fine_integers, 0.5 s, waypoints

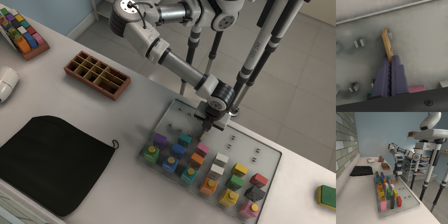R 523 217 41, 0 0 -100, -23 97 0, 2. Base. Camera 940 339 901, -37 -28 -89, -67 74 5
52340,21696,4105,3556,-31162,17,214,0,0,0

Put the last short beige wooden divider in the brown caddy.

52937,19423,11239,3554,-31174,10,14,-2,-21,0
